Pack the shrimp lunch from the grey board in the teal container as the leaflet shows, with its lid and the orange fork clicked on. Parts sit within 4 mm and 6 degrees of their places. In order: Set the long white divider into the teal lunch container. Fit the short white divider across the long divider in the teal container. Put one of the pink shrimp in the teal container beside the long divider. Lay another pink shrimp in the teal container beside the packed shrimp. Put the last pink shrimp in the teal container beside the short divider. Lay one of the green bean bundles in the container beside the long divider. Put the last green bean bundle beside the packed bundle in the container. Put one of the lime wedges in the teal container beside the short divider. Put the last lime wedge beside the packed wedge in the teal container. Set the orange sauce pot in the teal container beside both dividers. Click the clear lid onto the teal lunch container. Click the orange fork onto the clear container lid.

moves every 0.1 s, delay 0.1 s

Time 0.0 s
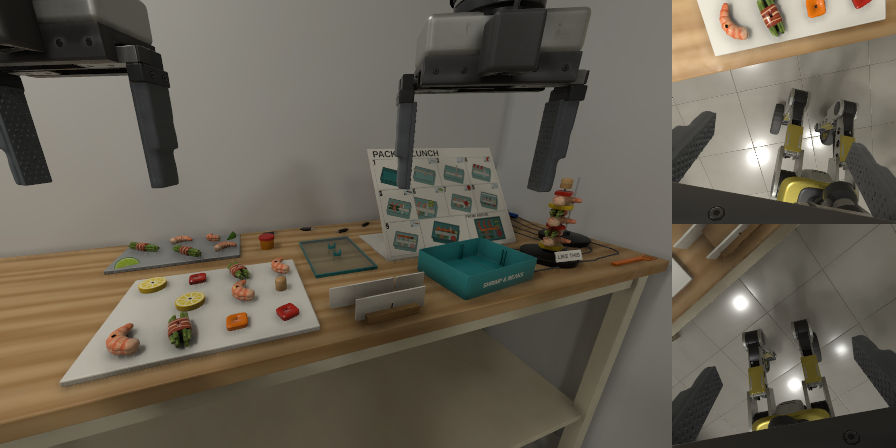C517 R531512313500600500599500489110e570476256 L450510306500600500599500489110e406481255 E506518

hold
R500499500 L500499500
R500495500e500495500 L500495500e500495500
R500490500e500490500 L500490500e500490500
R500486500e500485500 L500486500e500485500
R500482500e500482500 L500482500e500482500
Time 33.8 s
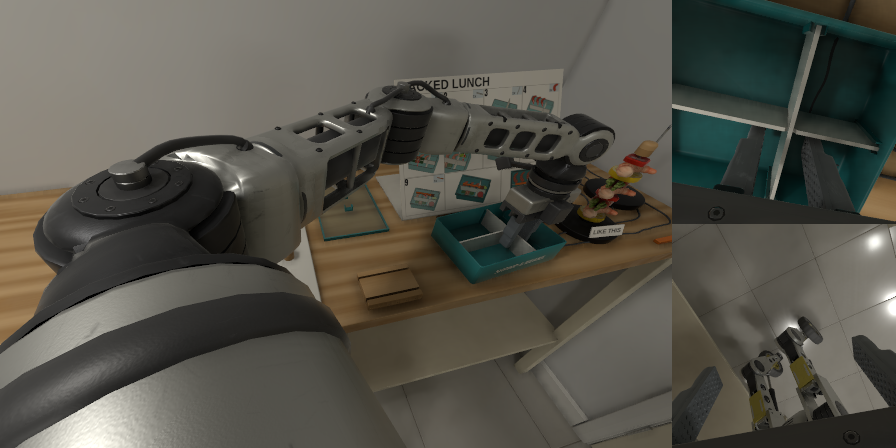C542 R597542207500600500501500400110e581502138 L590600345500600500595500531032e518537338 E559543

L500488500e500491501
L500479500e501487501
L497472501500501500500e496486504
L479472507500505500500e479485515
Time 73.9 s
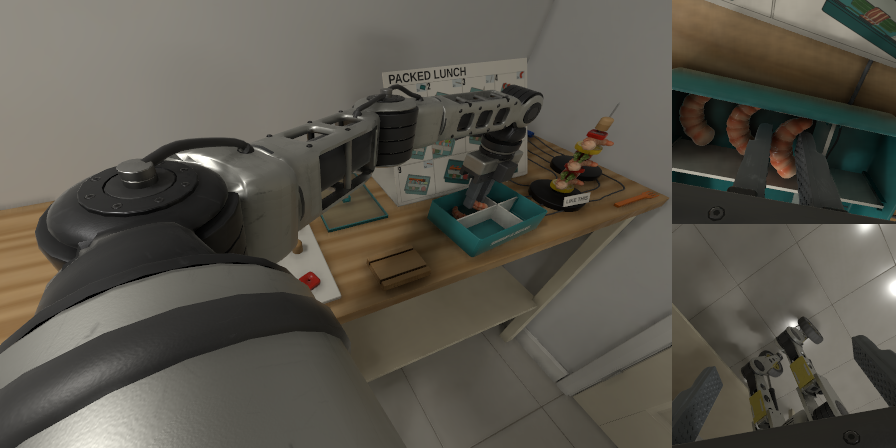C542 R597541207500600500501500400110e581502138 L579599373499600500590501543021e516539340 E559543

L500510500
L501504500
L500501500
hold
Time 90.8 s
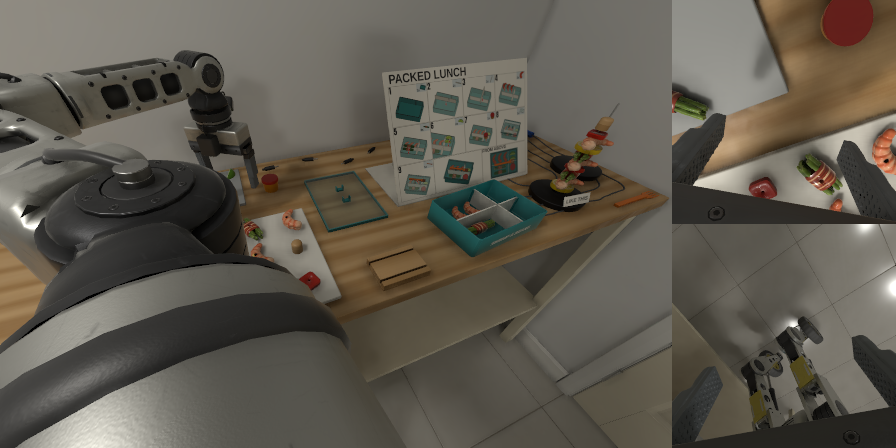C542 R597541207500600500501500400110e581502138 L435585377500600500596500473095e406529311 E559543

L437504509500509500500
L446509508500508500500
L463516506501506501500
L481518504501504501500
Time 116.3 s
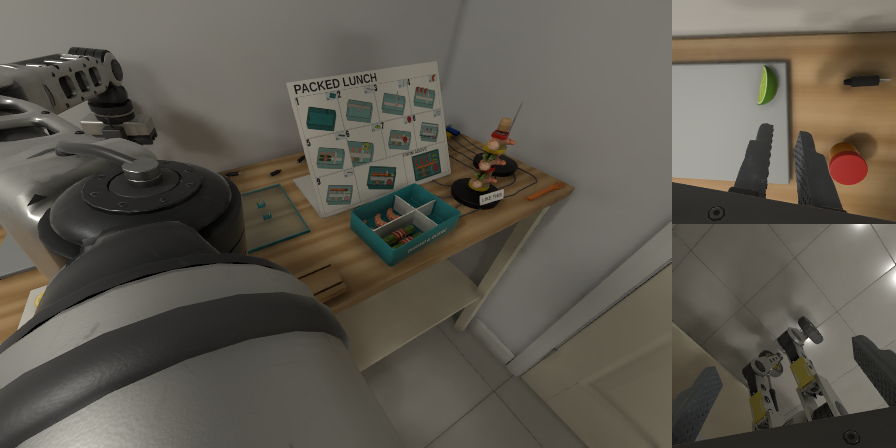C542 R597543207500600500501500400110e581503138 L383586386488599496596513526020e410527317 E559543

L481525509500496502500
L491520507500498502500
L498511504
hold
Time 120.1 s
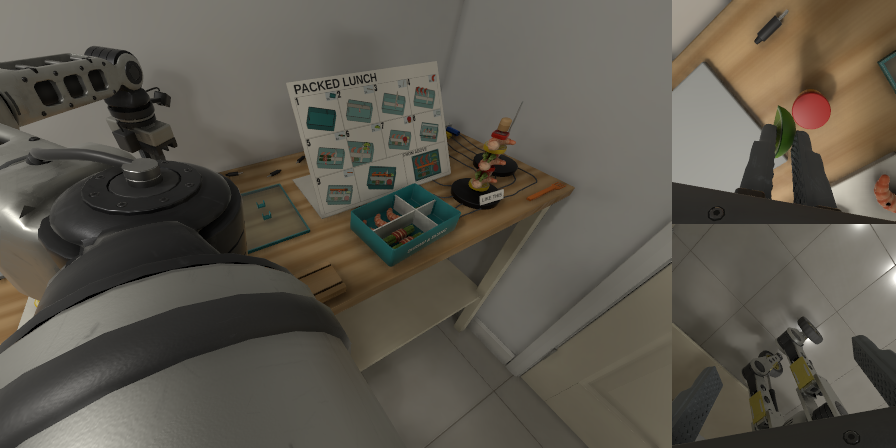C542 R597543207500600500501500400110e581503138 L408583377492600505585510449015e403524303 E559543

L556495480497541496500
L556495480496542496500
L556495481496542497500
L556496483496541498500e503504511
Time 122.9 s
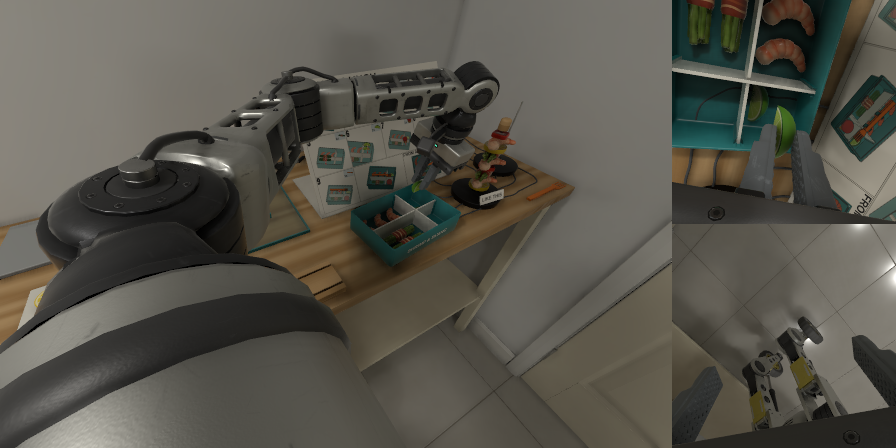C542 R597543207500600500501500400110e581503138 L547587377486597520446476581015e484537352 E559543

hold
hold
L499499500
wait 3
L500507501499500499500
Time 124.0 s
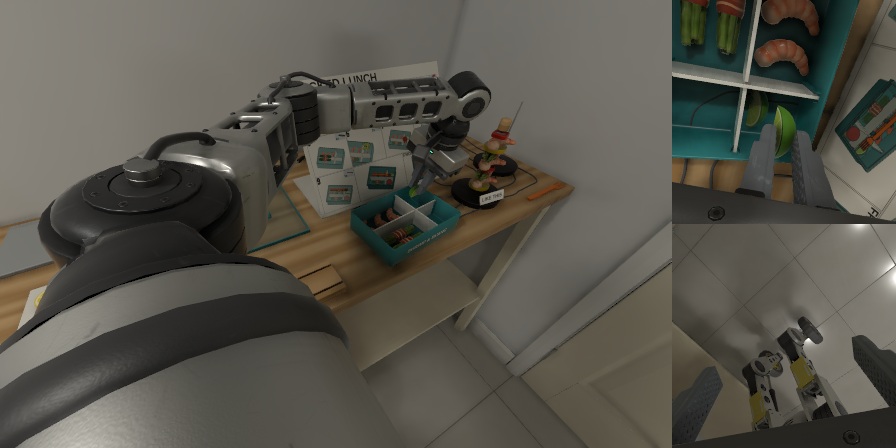C542 R597543207500600500501500400110e581503138 L546594379488597519446478581015e482540352 E559543

L497523504
L498517503
L499510502
hold
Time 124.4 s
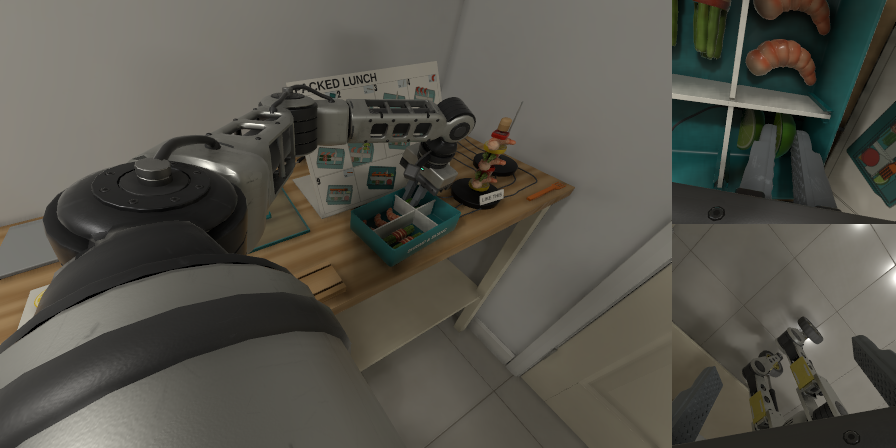C542 R597543207500600500501500400110e581503138 L545602380488597519446478581015e482543352 E559543

L500501500
hold
hold
L500500500500500500503
hold
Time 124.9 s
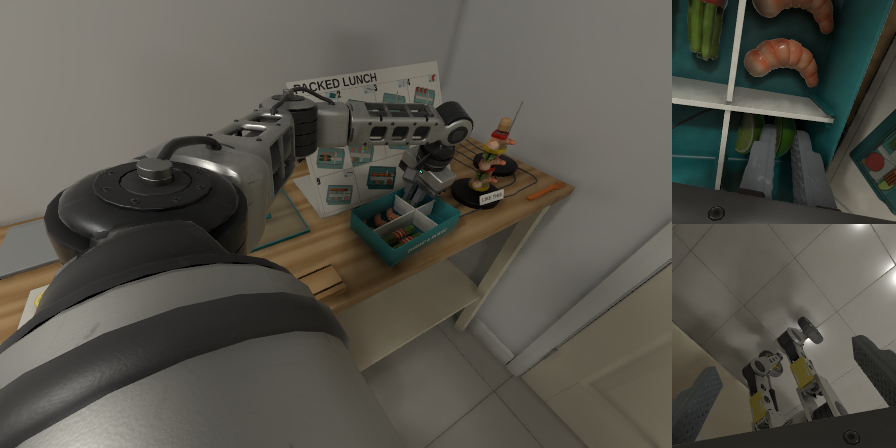C542 R597543207500600500501500400110e581503138 L545603380488597519446478581015e482543352 E559543

L500496499
L501489498
L503480497
L504473495
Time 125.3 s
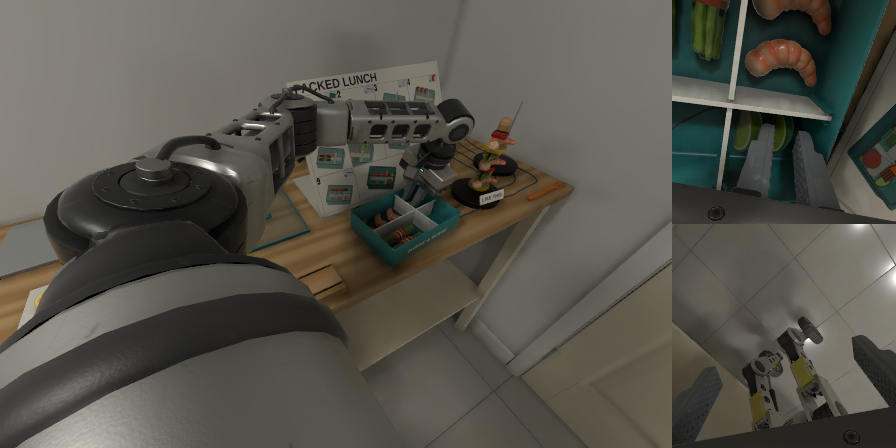C542 R597543207500600500501500400110e581503138 L545600380488597519446478581018e482542352 E559543

L503474495
L502482496
L501491498
hold
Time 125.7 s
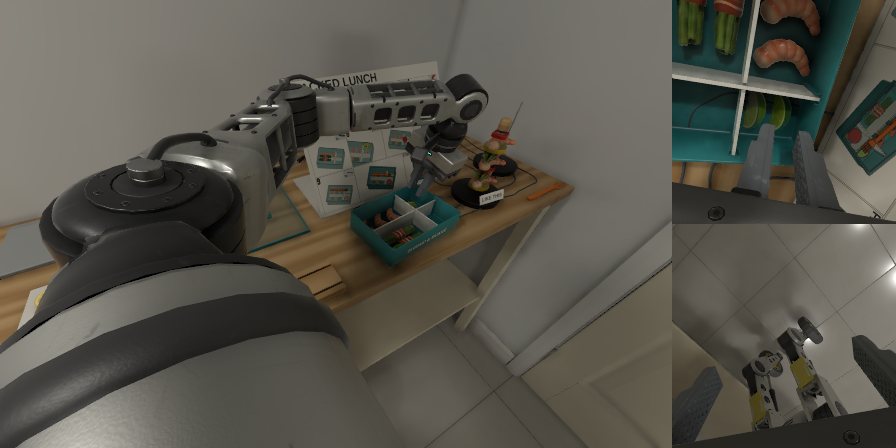C542 R597543207500600500501500400110e581503138 L546591378488597519446478581018e482539352 E559543

hold
hold
L487498496499494500538
L472496490499486499500e472496502
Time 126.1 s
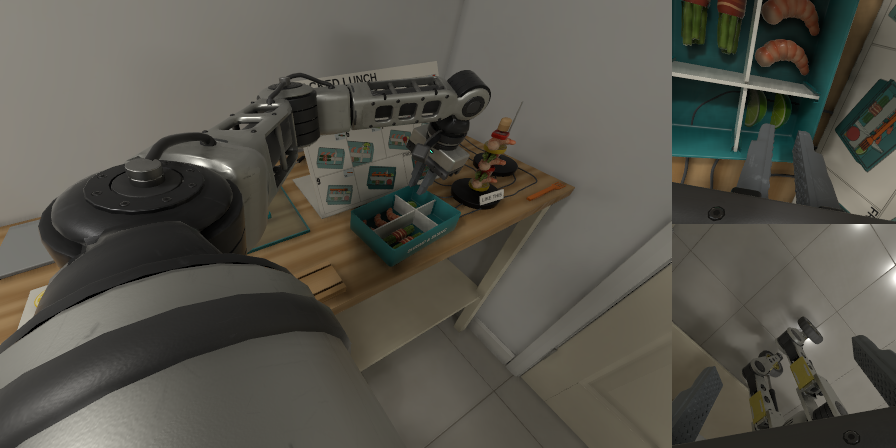C542 R597543207500600500501500400110e581503138 L544590377487598518443478579032e481539353 E559543

L454494483499478498500e458493502
L443493479498472498500
L437492477498468498500
L436491476498467498500
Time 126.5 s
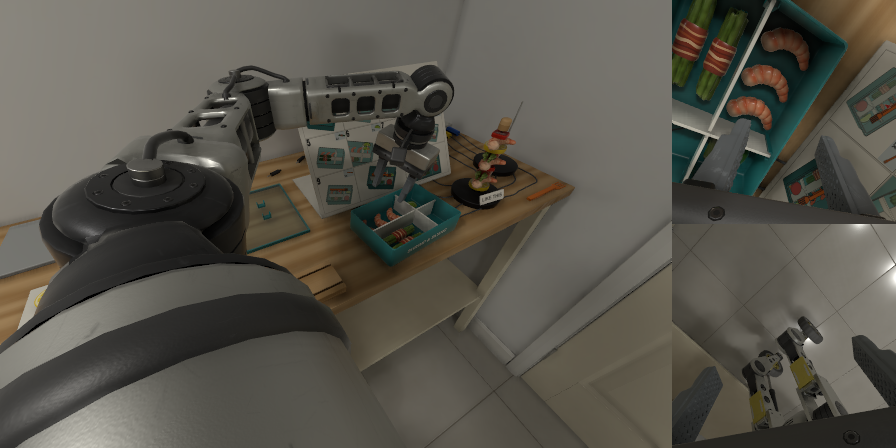C542 R597543207500600500501500400110e581503138 L522587369485598511417482552056e459536352 E559543

L436491477498467498500
L435492479498467497500
L435493484499466497500
L434494488499466497500e442485459
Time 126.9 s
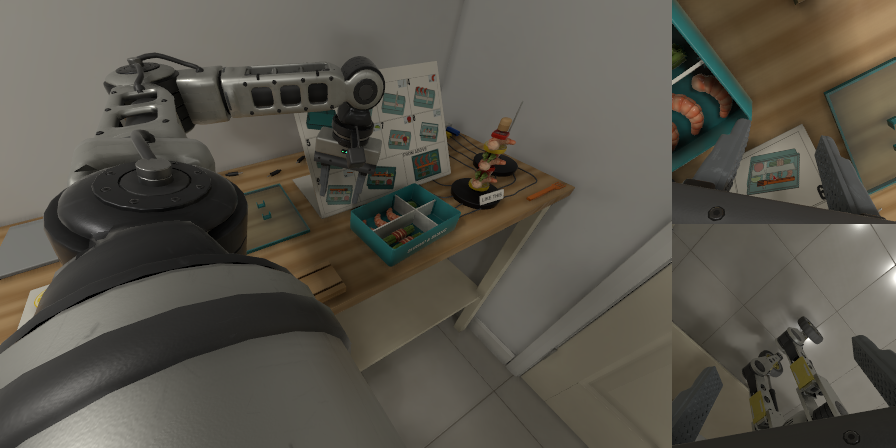C542 R597543207500600500501500400110e581503138 L494584360486599502401486506056e432530341 E559543

L433496493499466497500
L433498498500465497500
L434499504501465498500
L435500510501466498500e471496455
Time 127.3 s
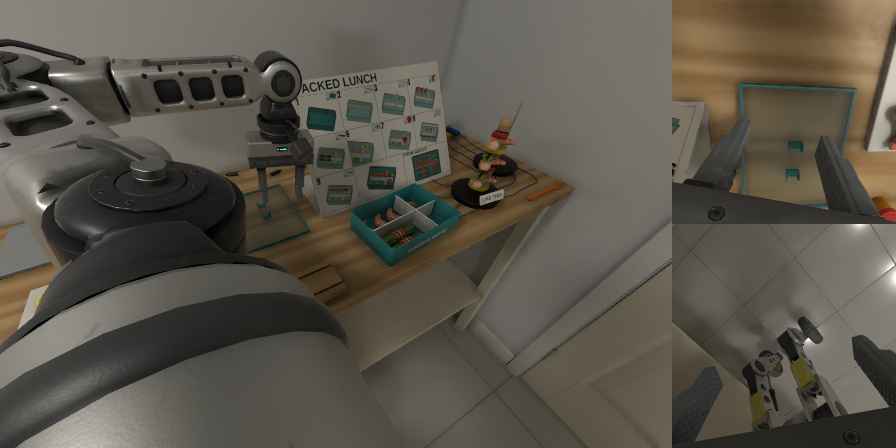C542 R597543207500600500501500400110e581503138 L469583359491600497408491462056e415525325 E559543

L435503515501467498500
L436504519502467498500
L437504522502468498500
L438505523503468499500
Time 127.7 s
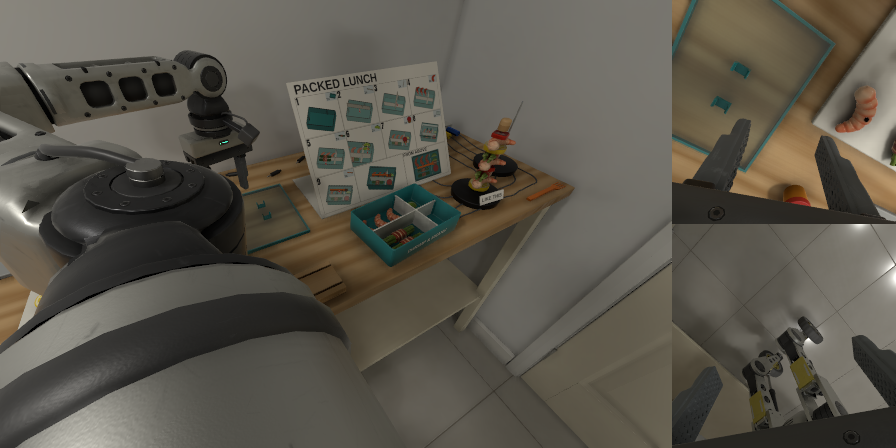C542 R597543207500600500501500400110e581503138 L438584367498600496442495419056e404524306 E559543

L438506524503468499500e497506494
L440508524503470500500
L454513519502477500500
L470517513502484501500
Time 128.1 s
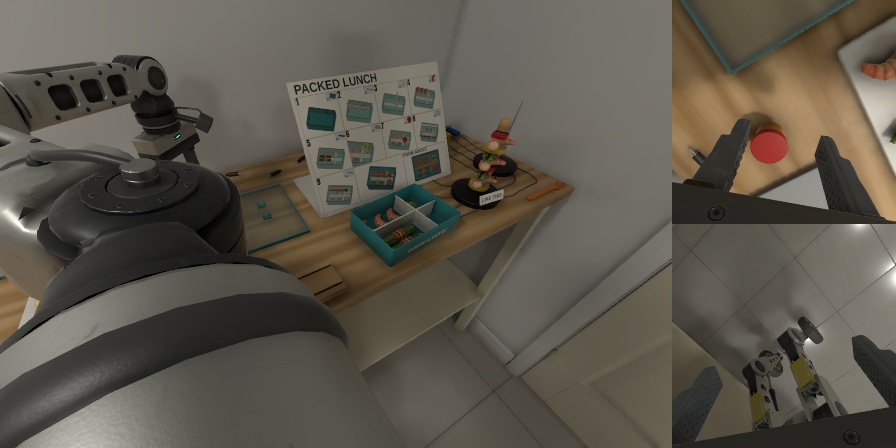C542 R597543207500600500501500400110e581503138 L415587375500600499478499402056e404526305 E559543

L485515508501492501500
L495510503
L500505501501500500500
hold
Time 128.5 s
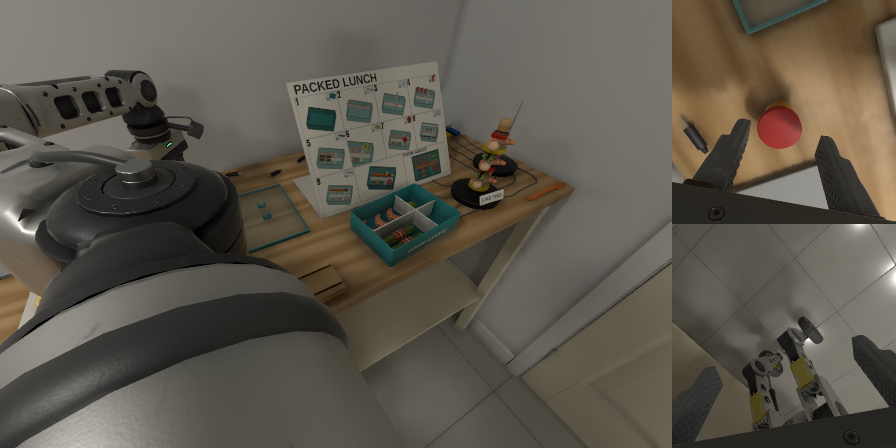C542 R597543207500600500501500400110e581503138 L409593378500600500489500401056e404528306 E559543

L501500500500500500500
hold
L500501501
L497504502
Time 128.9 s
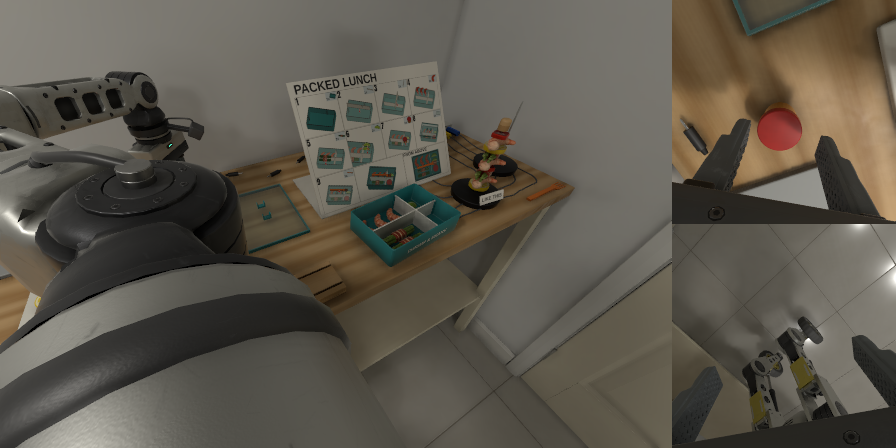C542 R597543207500600500501500400110e581503138 L409593378500600500489500401056e404528307 E559543

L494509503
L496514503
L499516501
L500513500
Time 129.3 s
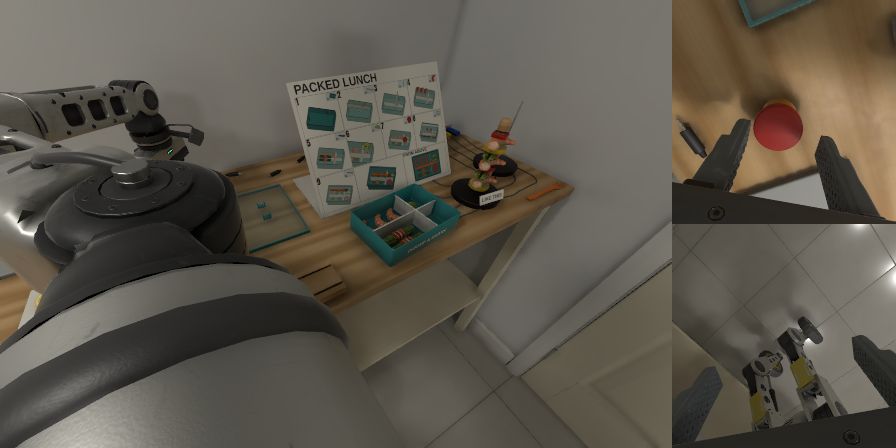C542 R597543207500600500501500400110e581503138 L408598379500600500489500401056e405530308 E559543

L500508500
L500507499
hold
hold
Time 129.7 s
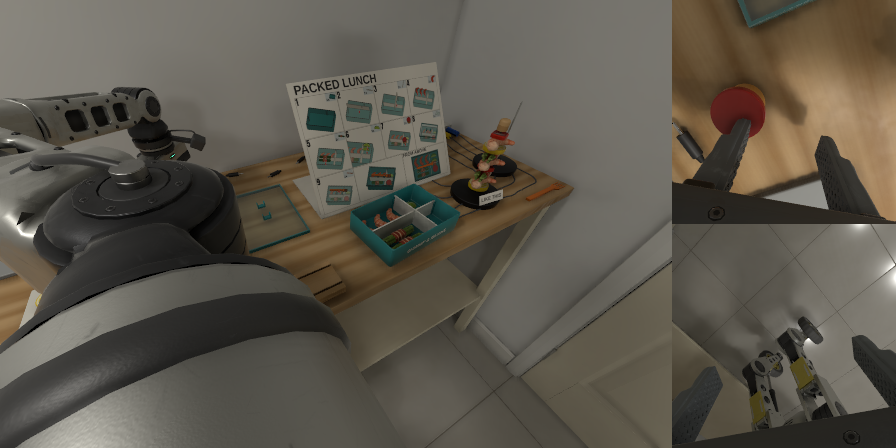C542 R597543207500600500501500400110e581503138 L408599379500600502489502401056e404530308 E559543

hold
L500495499
L500485500
L500481500
L500485499
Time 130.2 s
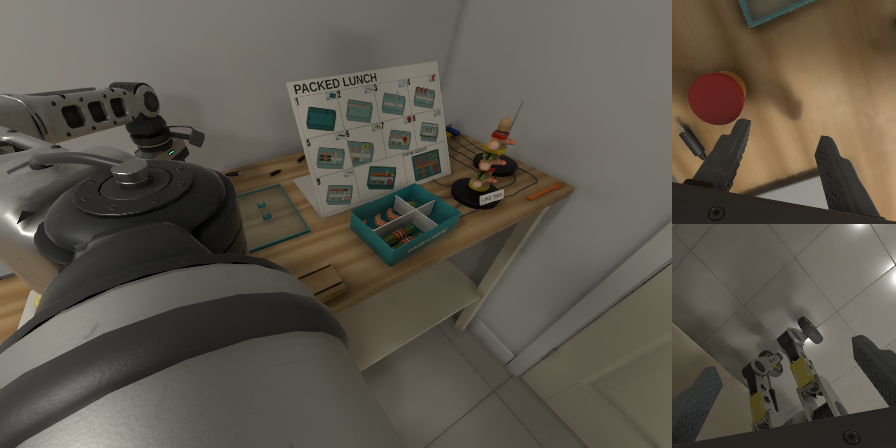C542 R597543207500600500501500400110e581503137 L408595379500600500489500401056e405528307 E559543

L499493500
hold
L500500500
hold
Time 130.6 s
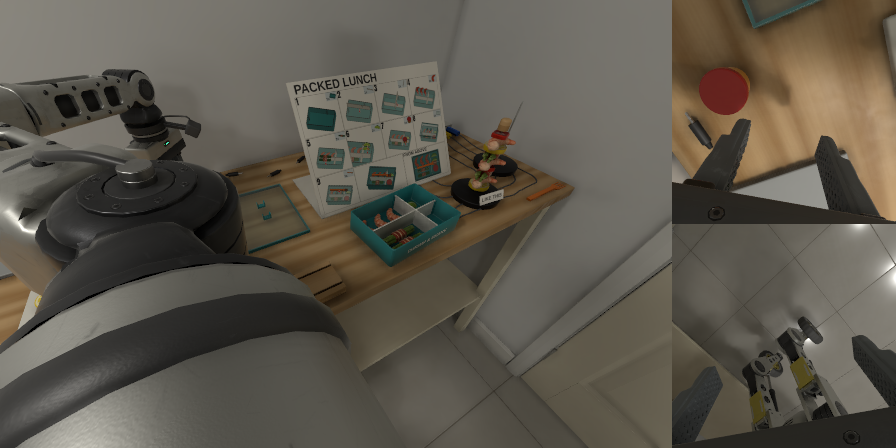C542 R597543207500600500501500400110e581503138 L408592379500600500489500401056e405528307 E559543

L501500502
L505500513
L511501525
L514506533
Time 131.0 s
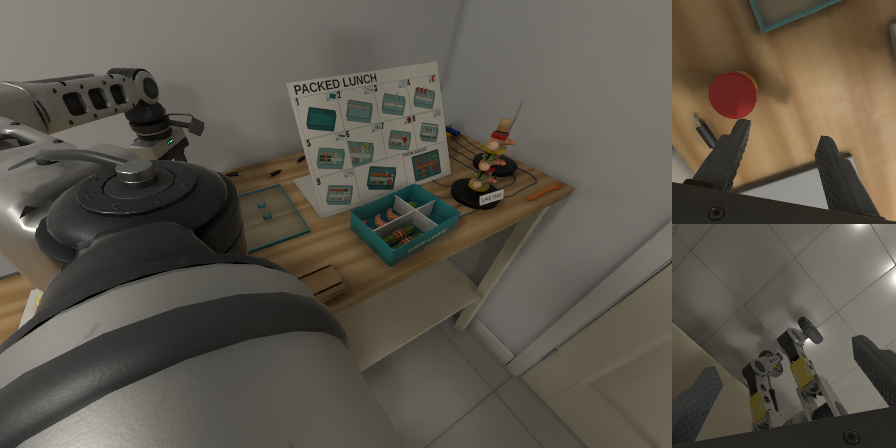C542 R597543207500600500501500400110e581503138 L409592383500600500489500401056e406528310 E559543

L513512532
L508516520
L503517507
L500513501
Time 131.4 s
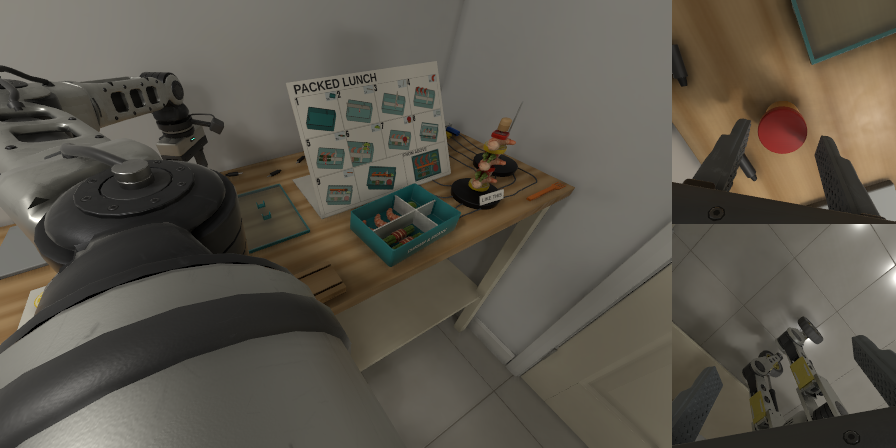C542 R597543207500600500501500400110e581503137 L414598393500600500489500401056e412530322 E559543

L500508500
hold
hold
hold
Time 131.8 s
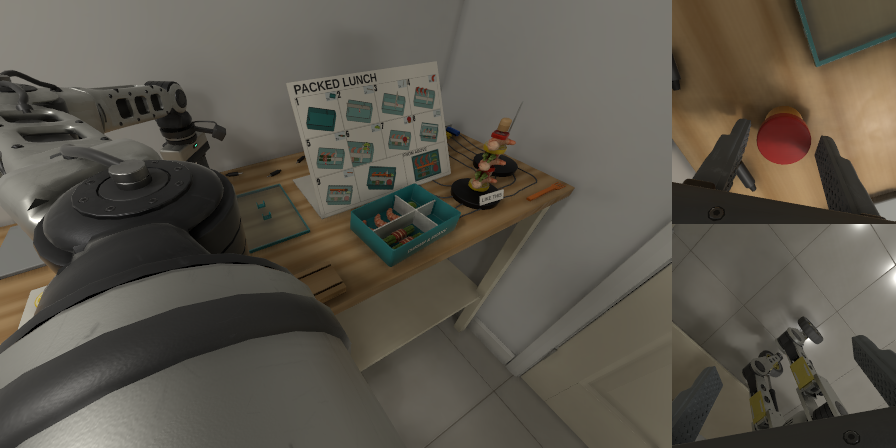C542 R597543207500600500501500400110e581503138 L414600393500600500489500401056e413531322 E559543

L500500500500499501497
hold
L500500500500500500497
hold
L500500500500500500497
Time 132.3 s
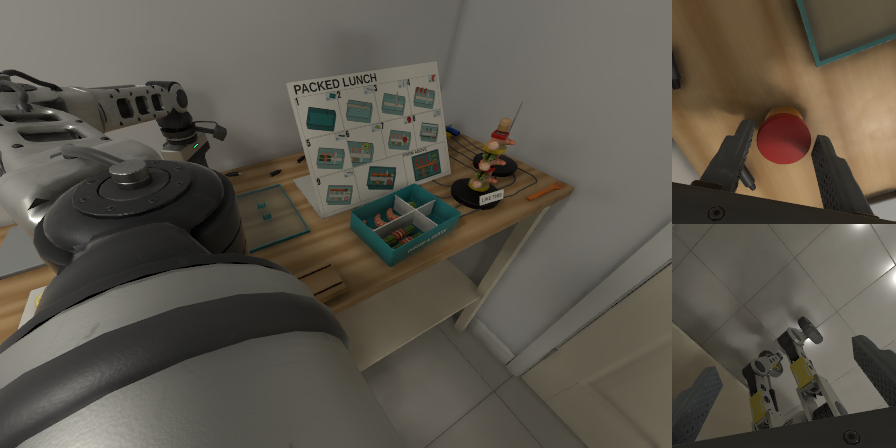C542 R597543207500600500501500400110e581503138 L414600393500600500489500401050e413531322 E559543

hold
L500500500500500500497
hold
L500500500500500500497
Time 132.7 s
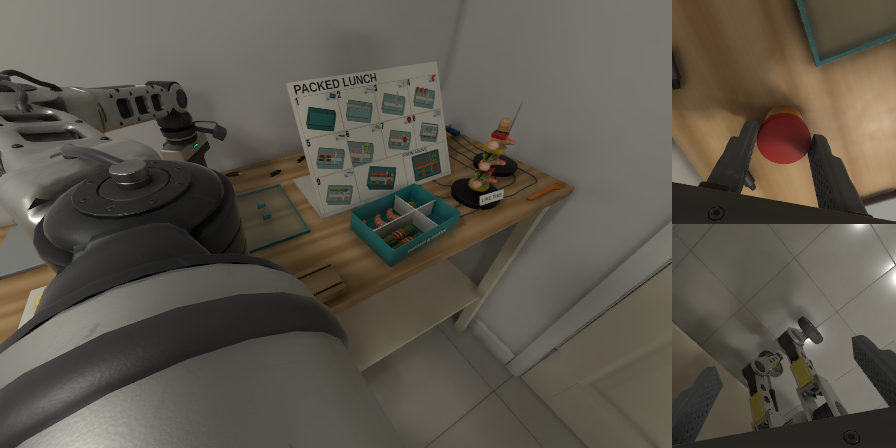C542 R597543207500600500501500400110e581503138 L414600393500600500490500401044e413531322 E559543

hold
L500500500500500500497
hold
L500497500
L500492500
L500485500
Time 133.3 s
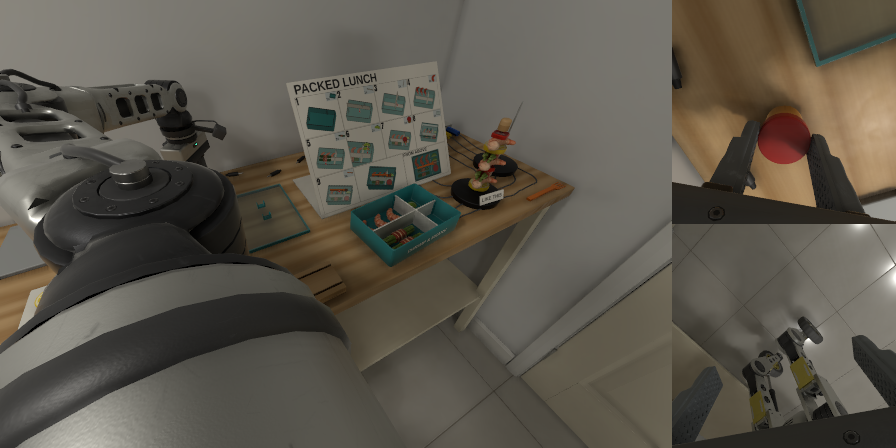C542 R597543207500600500501500400110e581503138 L414600393500600500490500401041e413531322 E559543

L501478500
L508471495500501500500
L522465486
L538470477e490492484
